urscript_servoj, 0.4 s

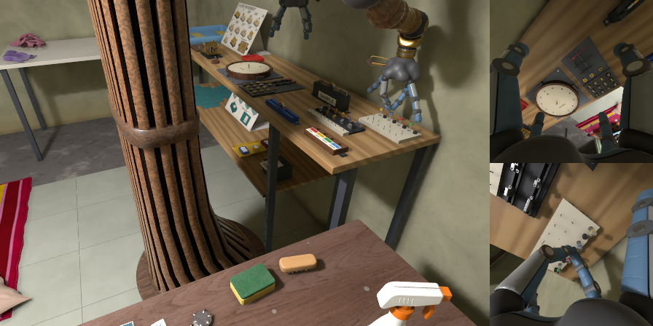R joints 34 33 -64 59 30 -76 33, 698 -248 980, 0 0 -100, 97 -26 0, 0, tips 0 -9 179, 138 0 164, 0 9 179, -137 0 165. L joints -38 35 73 89 -34 -98 53, 662 336 1146, 0 0 -100, 0 -100 0, 195, tips 0 110 179, 110 0 179, 0 -110 179, -110 0 179. Torso joints 785. Base. Camera -324 -927 1447, 42 72 -55, 87 -50 0
servoj([0.5857, 0.5701, -1.1106, 1.0221, 0.5218, -1.3287, 0.5786]) # right
rq_move(255) # right
set_thumb([0.000, -0.009, 0.179]) # right
set_index([0.138, 0.000, 0.164]) # right
set_middle([0.000, 0.009, 0.179]) # right
set_ring([-0.137, 0.000, 0.165]) # right
servoj([-0.6700, 0.6107, 1.2777, 1.5480, -0.5883, -1.7150, 0.9248]) # left
rq_move(0) # left
set_thumb([0.000, 0.110, 0.179]) # left
set_index([0.110, 0.000, 0.179]) # left
set_middle([0.000, -0.110, 0.179]) # left
set_ring([-0.110, 0.000, 0.179]) # left
set_torso([0.785])
set_base([0.000, 0.000, 0.0000])

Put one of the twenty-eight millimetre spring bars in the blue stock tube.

servoj([0.5161, 0.6162, -1.0912, 0.9447, 0.5616, -1.2986, 0.5828]) # right
set_thumb([0.000, -0.007, 0.178]) # right
set_index([0.141, 0.000, 0.163]) # right
set_middle([0.000, 0.005, 0.177]) # right
servoj([-0.6744, 0.6082, 1.2801, 1.5548, -0.5859, -1.7181, 0.9238]) # left
set_base([0.000, 0.000, -0.0005])
